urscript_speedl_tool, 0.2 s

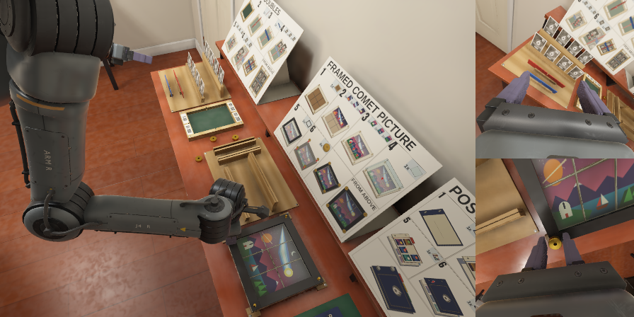R -27 770 340, 0 100 0, 17 0 -99, 33. L -374 635 1012, 76 53 38, 60 -34 -72, 94. Base. Camera 807, 0 78 62, 100 1 0

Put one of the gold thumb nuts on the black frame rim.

speedl(in_tool([0.001, -0.002, 0.001, 0.00, 0.00, 0.01]), a=5) # right
rq_move(150) # right
speedl(in_tool([0.000, 0.000, 0.000, 0.00, 0.00, 0.00]), a=5) # left
rq_move(0) # left
set_base([0.000, 0.000, 0.00])
